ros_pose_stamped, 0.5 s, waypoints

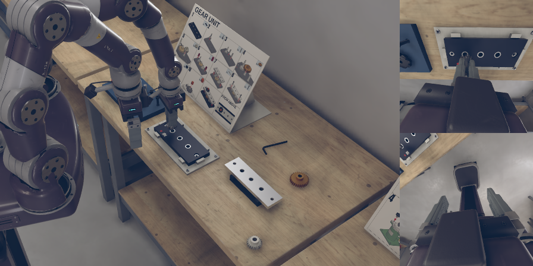R 286 -26 337, 0 0 -100, 0 -100 0, 94. L 452 268 77, 0 0 -100, 17 -99 0, 11. Base. Camera 177 -1029 1256, 20 70 -68, 96 -27 0
right_pose: {position: {x: 0.2857, y: -0.0260, z: 0.3367}, orientation: {x: 1.000, y: 0.000, z: -0.001, w: 0.001}}
right_gripper: {position: 0.0940}
left_pose: {position: {x: 0.4522, y: 0.2678, z: 0.0770}, orientation: {x: 0.996, y: 0.084, z: -0.001, w: 0.000}}
left_gripper: {position: 0.0109}
base: {forward: 0.0000, left: 0.0000, turn_left: 0.000}

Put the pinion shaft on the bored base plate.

right_pose: {position: {x: 0.2855, y: -0.0262, z: 0.3368}, orientation: {x: 1.000, y: 0.000, z: 0.000, w: 0.000}}
left_pose: {position: {x: 0.4546, y: 0.2729, z: 0.0655}, orientation: {x: 0.996, y: 0.084, z: -0.002, w: 0.003}}
left_gripper: {position: 0.0000}
base: {forward: -0.0002, left: -0.0008, turn_left: 0.000}
